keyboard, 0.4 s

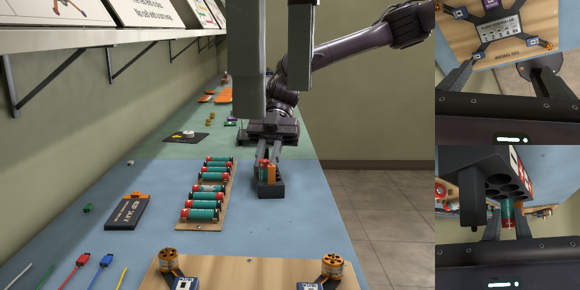R 90 275 746, -29 58 -76, 93 -1 -36, 20. L 46 43 294, 0 100 0, 46 0 89, 110. Base. Camera 333, -1 29 96, 100 4 0

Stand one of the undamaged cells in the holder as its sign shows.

R> s1 z15
